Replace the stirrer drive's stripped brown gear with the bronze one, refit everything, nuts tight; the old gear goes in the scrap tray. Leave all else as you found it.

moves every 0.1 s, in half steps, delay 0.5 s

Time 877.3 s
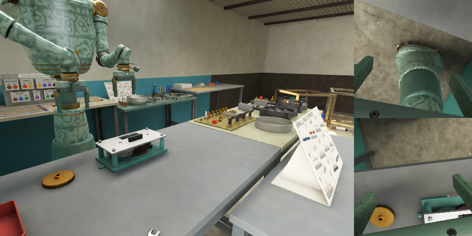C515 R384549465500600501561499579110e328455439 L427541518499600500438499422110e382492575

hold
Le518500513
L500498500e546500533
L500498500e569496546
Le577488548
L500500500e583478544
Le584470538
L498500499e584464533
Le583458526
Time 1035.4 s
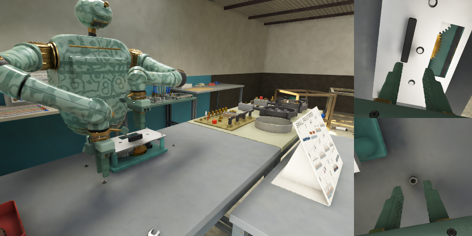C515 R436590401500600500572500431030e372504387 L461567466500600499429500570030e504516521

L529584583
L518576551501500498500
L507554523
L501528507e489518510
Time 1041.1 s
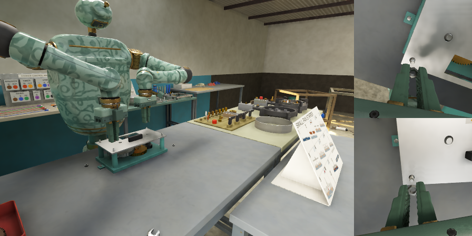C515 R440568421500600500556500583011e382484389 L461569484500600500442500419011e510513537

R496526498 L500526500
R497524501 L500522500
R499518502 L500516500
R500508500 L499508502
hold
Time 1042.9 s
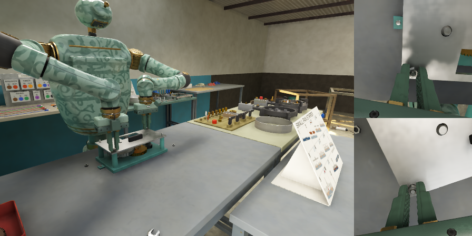C515 R440577421500600500590500544011e382492388 L461577483500600500409500459011e507521539

R497502501500618500500 L502504501500618500500
R497502501500618500500 L502504501500620500500e492520507
R497502501500618500500 L502504501500620500500
R497502501501620498500 L502504501500620500500
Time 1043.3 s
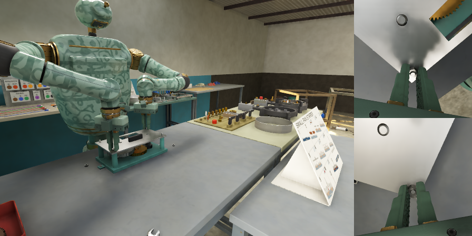C515 R440577421500600500588500452011e380497388 L461577483500600500414500550011e506523540

R497502501500618500500 L502504501498616499500e489520508
R497502501500620500500 L502504501498618499500
R497502501498618499500 L502504501501618498500
R497502501500618500500 L502504501501618498500e488520506
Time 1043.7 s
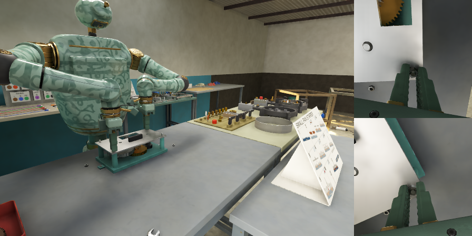C515 R440577421500600500532500405011e378503388 L461577483500600500471500596011e505526541

R497504501500620500500 L502504501499620497500
R497504501500618500500 L502504501499618497500
R497504501498618499500 L503504499500618500500e489520504
R497504501498618499500 L501504498500618500500
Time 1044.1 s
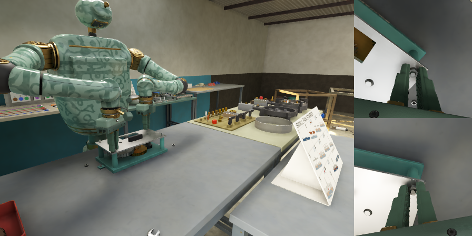C515 R440577421500600500451500413011e376509389 L461577484499600500551500586011e504529542

R497504501500620500500 L501504498498620499500
R497504501500618500500e492522507 L500504500498618499500e483524507
R497504501498618499500e496510503 L500504500500618500500
R497504501498610499500e497504501 L500504500500610500500
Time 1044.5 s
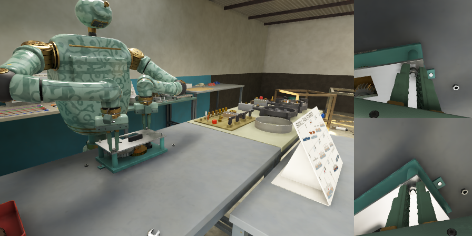C515 R440577421500600500401500490011e374516390 L461577484499600500600501508011e502533543

R497504501498572499500 L500504500500572500500
R497504501500528500514 L500504500500528500514
hold
hold
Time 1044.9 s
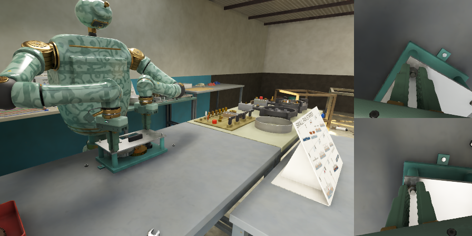C515 R440577421500600500420500560011e373520391 L461577484500600500579501438011e499537544

R500498500498500499500
R500498500498492499500 L500498500498492499500
R500498500500452500500 L500498500500452500500
R500496500500408500500 L499498502500408500500
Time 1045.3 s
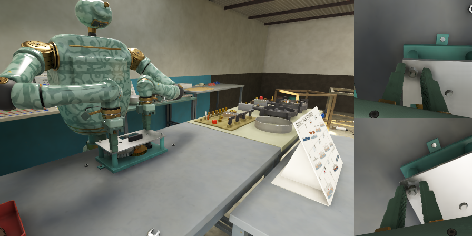C515 R440578421500600501442499582025e373521392 L461578483500600500556501417025e498538544

R500496500500384500500 L499496502500384500500e513482495
R501496503500378500500 L499496502500378500500
R501496503500378500500 L499496502500378500500
R502496501500378500500 L499498502500378500500e511480496
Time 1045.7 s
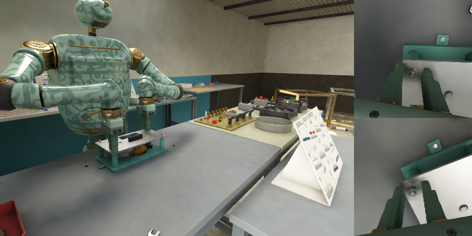C515 R440578421500600500432500573025e373520391 L461578483500600500566500425025e498538544

R500498500500380500500 L497498501500380500500
R500498500500380500500 L498498499500380500500
R500498500500378500500 L500500500500378500500e508486497
R500498500499380502500 L499500502500378500500
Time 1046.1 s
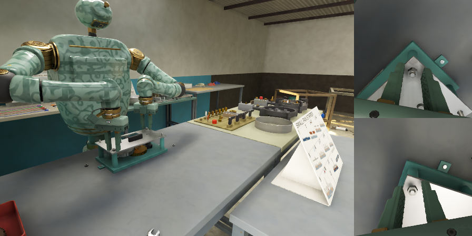C515 R440577421500600500400500497025e375513389 L461577484500600500600500500025e502533543

R499498502499380502500 L499500502500380500500
R499498502500378500500 L500498500500378500500
R500500500502380501500 L500498500500380500500e505488498
R500500500500380500500 L499498502500380500500
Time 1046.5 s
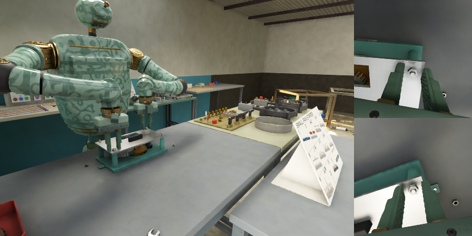C515 R440577421501600500439500421025e377506388 L461577484500600500564500577025e503529542

R500498500500380500500 L499500502500380500500
R499498502500378500500 L500500500500378500500
R500498500500380500500 L498500499500378500500e506490496
R500500500500380500500 L498498499500380500500
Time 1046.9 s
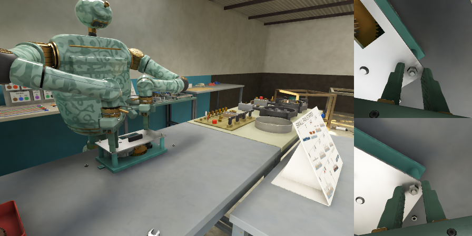C515 R440577421500600500530500405025e379500388 L461577484500600501472499596025e505526541

R500498500499378502500 L497498501500380500500
R500498500499378502500 L500498500498378499500
R499498502500380500500 L499500502499378502500e504490500
R497500501500380500500 L499500502499378502500
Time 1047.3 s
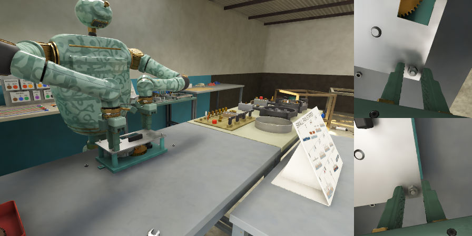C515 R440577421501600500588500452025e381494388 L461577484500600501413500550025e506523540

R499500502500378500500 L500500500500378500500
R500498500499386502475 L500498500500388500475e502490496
R500498500499428502500 L500498500500428500500
R502498501500470500500
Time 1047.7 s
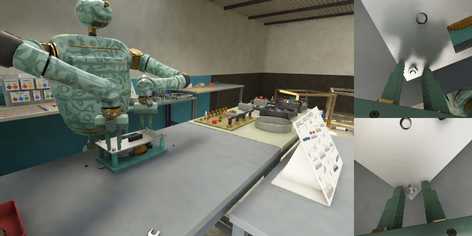C515 R440577421500600500593500537025e383489389 L461577484500600500406500466025e508520539

hold
hold
hold
R502498501501550498500 L499500502500548500500
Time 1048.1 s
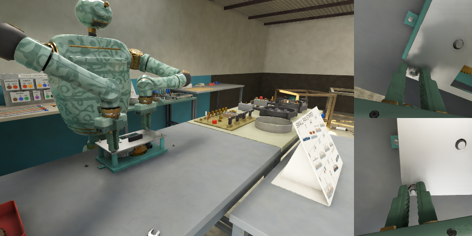C515 R440577421500600500542500591012e385485390 L461577484500600500456500410012e508518539

R502498501501598498500 L499500502500596500500
R502498501501620498500 L499500502500618500500
R502498501501622498500 L499500502500620500500e495518506
R502498501501622498500 L499500502500620500500
R502498501499624497500 L499500502500622500500
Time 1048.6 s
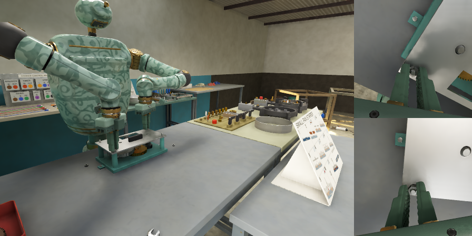C515 R440577421500600500544500590012e385485390 L461577484500600500453500412012e508518539

R502500501499622497500 L499500502500622500500e494514504
R502500501499622497500 L499500502501622498500
R502500501501622498500 L499500502501622498500
R502500501499620497500 L499500502500622500500e491518505
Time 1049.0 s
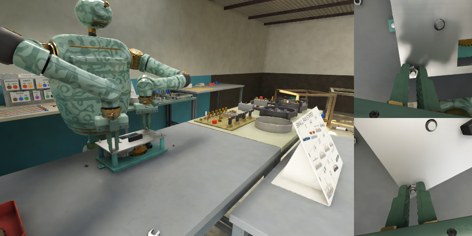C515 R440577421500600500596500527012e383490389 L461577484500600500403500476012e507521540

R502500501498622499500 L497500501500622500500
R502500501499620497500 L497500501500620500500
R500500500499620497500 L497500501500620500500e491516505
R500500500498620499500 L496500503500620500500
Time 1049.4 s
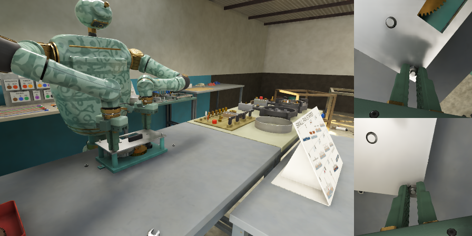C515 R440577421500600500582501443012e381495388 L461577484500600500419500559012e506524541

R499500502500622500500 L498500504500622500500
R499500502500622500500 L498500504500622500500e491520505
R499500502498622499500 L498500504500622500500
R499500502498620499500 L498500504500620500500
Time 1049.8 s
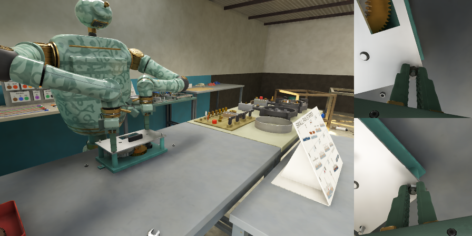C515 R440577421500600500509500400012e378501388 L461577483500600500494500600012e505527542

R499500502500620500500 L498500504500620500500e488518506
R499500502500620500500 L500500504501620498500
R499500502500622500500 L500500504501624498500
R499500502500620500500 L500500504501622498500e488520506
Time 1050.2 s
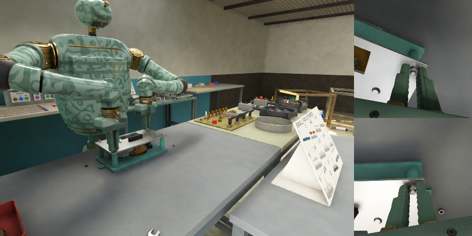C515 R440577421500600500429500429012e376508388 L461577483500600500572500569012e503531542

R499500502500622500500 L500500504499622497500
R499500502500614500500 L500500504499612497500
R499500502500572500500 L500500504498572499500
R499500502498526499513 L502500505498528499513
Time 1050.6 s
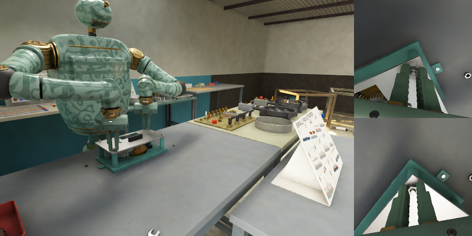C515 R440577421500600500400500508012e375514390 L461577483499600500599501489012e501534543

hold
R499500502500500500500 L501500503
hold
R500500500500492500500 L499498497500492500500
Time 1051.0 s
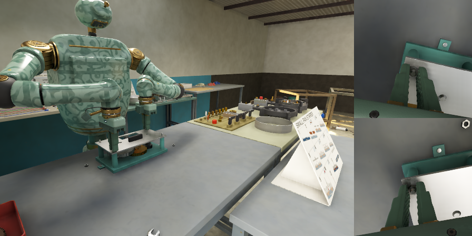C515 R440577421500600500441500581012e373521392 L460577483499600500557501418012e499537544

R500498500500450500500 L498498499500452500500e504496495
R500498500500406500500 L499500502500408500500
R500498500500384500500 L499500502500384500500
R499498502500380500500 L500498500500380500500e511480496
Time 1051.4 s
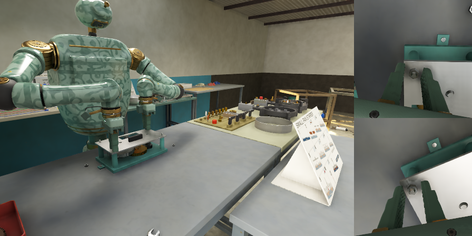C515 R440577421500600500443500582025e373521392 L461578484500600500556500417025e498538545

R499498502500380500500 L500498500500378500500
R500498500500378500500 L500498500500378500500
R500498500500380500500 L499500502499380502500e508486497
R500498500499380502500 L500500500499380502500
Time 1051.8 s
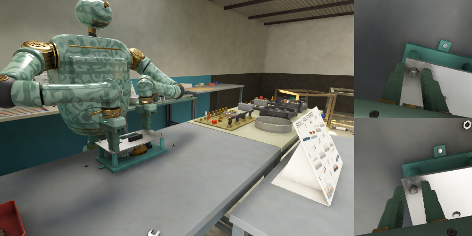C515 R440577421500600500413500549025e374516390 L461578484500600500586500448025e500535544

R499498502499380502500 L497500501500380500500
R500498500500380500500 L500498500500380500500e508484493
R500500500502378501500 L497498501500378500500
R500500500502380501500 L499498502500378500500
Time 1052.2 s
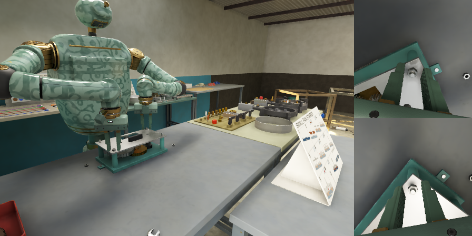C515 R440577421501600500411501455025e376509389 L461577484500600500590500543025e502531543

R499498502500378500500 L500498500500378500500e506486496
R499498502500380500500 L500500500499380502500
R499498502500378500500 L498500499499378502500
R500498500500378500500 L500500500500378500500
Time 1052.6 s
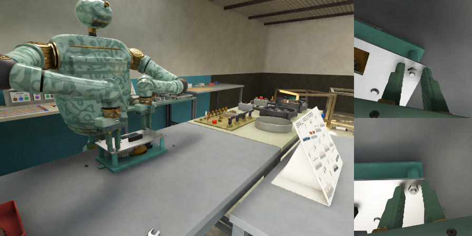C515 R440577421500600500477500403025e378503388 L461577484500600500526500597025e504528542

R500498500500380500500 L499498502502380501500
R500498500500380500500 L499498502500380500500e504490497
R500498500500380500500 L499498502500380500500
R500498500500380500500 L497500501499380502500
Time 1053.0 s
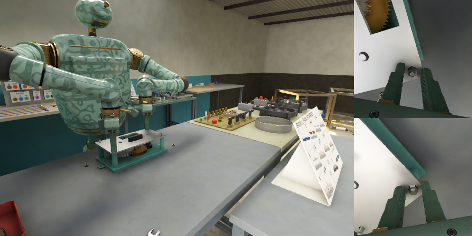C515 R440577421500600500560500420025e380497388 L461577484500600500442500581025e506525541

R499500502499378502500 L500500500499378502500
R499500502499380502500 L500500500500378500500
R500498500500380500500 L500498500500378500500e504490495
R500498500500386500475 L498498499500388500475
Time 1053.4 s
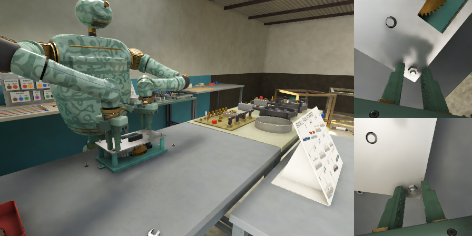C515 R440577421501600500599500483025e382491389 L461577484500600500402500520025e507522540

R500498500500428500500 L500498500500430500500
R501498503500472500500 L502500501500472500500
hold
hold
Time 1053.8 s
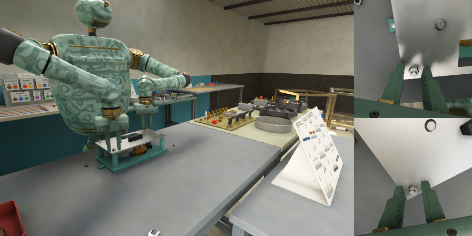C515 R440577421500600500576500565025e385486390 L461578484500600500423500437025e508519539

hold
R501500503500548500500 L502500501500550500500
R501500503500598500500 L502500501500598500500e495514506
R501500503500620500500 L502500501500620500500
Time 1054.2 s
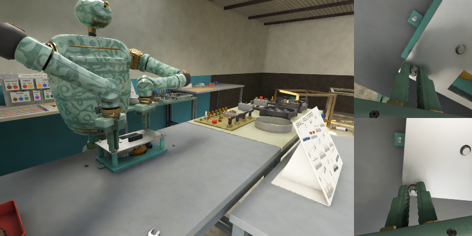C515 R440577421500600500542500591012e385485390 L461577484500600500456500410012e508518539

R501500503500620500500 L500500500500620500500
R501500503500622500500 L500500500500620500500
R501500503500622500500 L500500500500620500500e494516504
R501500503501624498500 L500500500500624500500
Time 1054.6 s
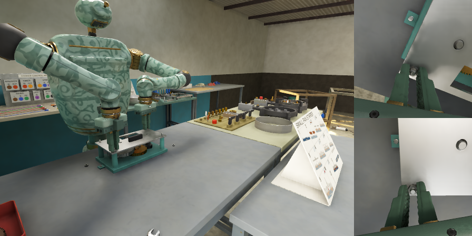C515 R440577421500600500577500564012e385486390 L461577484500600500422500438012e508519539

R501500503501624498500 L500500500498624499500
R501500503501622498500 L498500499498620499500e494518504
R501500503501624498500 L497500501500620500500
R501500503499624497500 L497500501500620500500
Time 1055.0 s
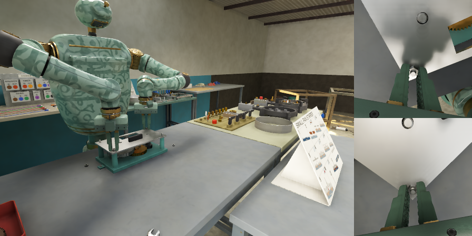C515 R440577421500600500600500495012e382491389 L461578484500600500400500508012e507522540

R502500501499624497500 L497500501500622500500e491518505
R502500501499624497500 L497500501500622500500
R502500501499624497500 L496500503500622500500
R502500501499622497500 L496500503500620500500
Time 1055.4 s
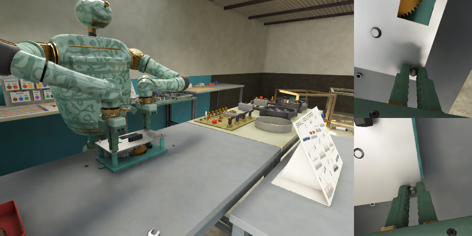C515 R440577421499600500560500420012e380497388 L461578484500600500443499582012e506525541

R502500501499624497500 L496500503500622500500e490520506
R502500501498622499500 L498500504500622500500
R502500501498624499500 L498500504500622500500
R500500500498622499500 L497500505500620500500e490520506
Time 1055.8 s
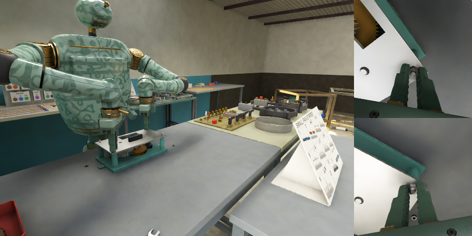C515 R440577421500600501466500406012e378503388 L461578483500600500536500593012e504528542

R500500500498622499500 L497500505500620500500
R500500500498624499500 L499500506500622500500
R500500500498622499500 L499500506500622500500e488520507
R500500500498622499500 L500500504501622498500
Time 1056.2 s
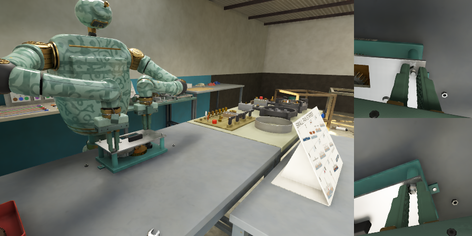C515 R440577421500600500411500455012e376509389 L461578483500600500591500542012e503531542

R500500500498614499500 L502500505501612498500
R500500500499572497500 L502500505501570498500e490512506
R500500500499528497513 L502500505501528498513
L502500505501506498500
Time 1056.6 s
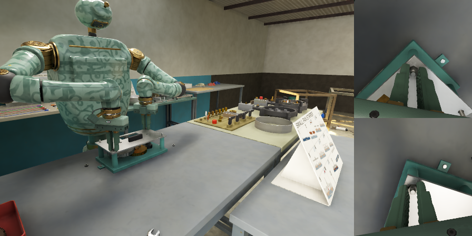C515 R440577421500600500408500540012e375516390 L461578483500600500590500457012e500535543

hold
hold
R497500501500492500500 L500498500500492500500
R497500501499452502500 L500498500500454500500
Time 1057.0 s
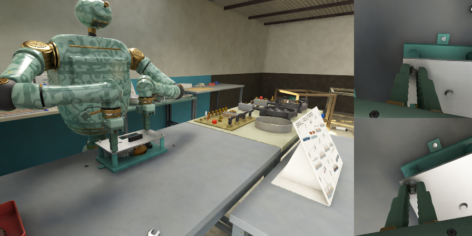C515 R440577421501600500443500582025e373521392 L461578484500600500556500417025e498538544

R499498502499410502500 L500500500500412500500
R502498501500388500500 L500500500500390500500e510486498
R500498500502384501500 L500498500500386500500
R500498500502382501500 L497498501500386500500
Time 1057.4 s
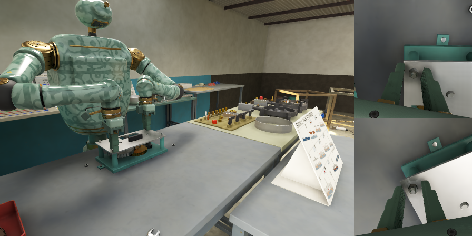C515 R440577421501600500438500578025e373521392 L461578484500600500560500420025e498538544

R500498500500382500500 L499500502498386499500
R500500500500384500500 L499500502498388499500e507488499
R499498502500384500500 L498498499499388502500
R499498502500382500500 L498498499499386502500
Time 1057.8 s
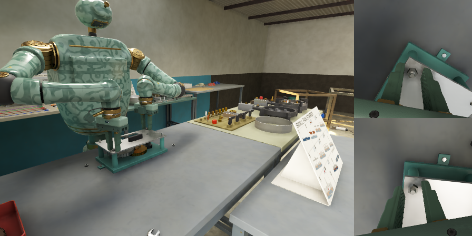C515 R440577421500600500402500521025e375515390 L461578484500600501597500475025e501534543

R499498502500382500500 L500500500500384500500
R500500500500382500500 L499500502500386500500e506488496
R500500500500382500500 L500498500500386500500
R498498499500382500500 L500498500500386500500
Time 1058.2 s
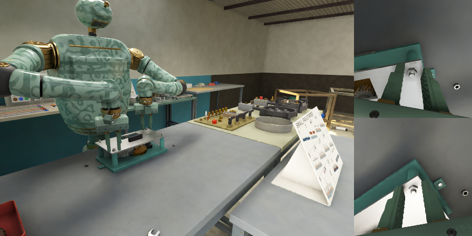C515 R440577421500600500426500432025e376508389 L461578484500600500579500562025e503531543

R500498500500384500500 L500498500500386500500e506488496
R499498502499384502500 L499500502499386502500
R499498502499382502500 L499500502499386502500
R499498502500380500500 L499500502500386500500
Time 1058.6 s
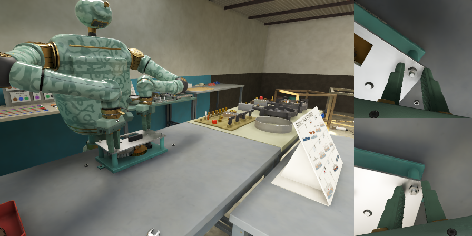C515 R440578421500600500492500400025e378502388 L461578484500600500518500598025e504528542

R500500500500382500500 L498498499500386500500
R500500500500384500500 L498498499500388500500e504490495
R500498500500382500500 L500498500499384502500
R500498500500384500500 L499500502499386502500
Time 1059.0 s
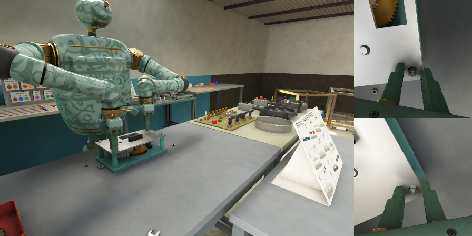C515 R440577421500600500577500436025e381496388 L461578484500600500432500573025e506525541

R500498500499382502500 L500500500500386500500
R499500502499382502500 L498500499502386501500e503492495
R499498502500384500500 L500498500500386500500
R500498500500382500500 L499498502499386502500
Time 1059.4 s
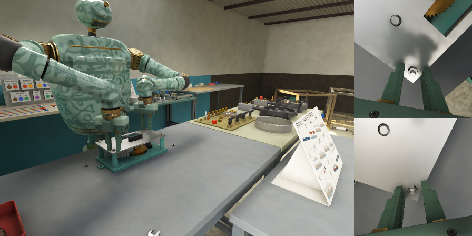C515 R440577421501600500600499505025e383491389 L461578484500600500401500511025e507522540

R498498499499390502475 L499498502499394502475
R500498500499428502500 L499500502500432500500
L500500500500472500500
R499500502500496500500
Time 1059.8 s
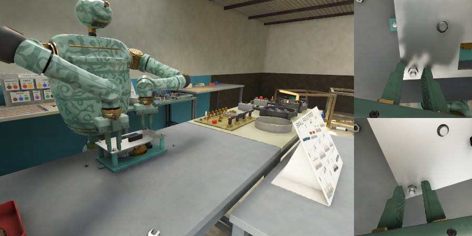C515 R440577421500600500563500578025e385486390 L461578484500600500425501434025e508520539

hold
hold
R499500502500548500500 L501500503500546500500e496510503
R499500502500594500500 L501500503500592500500
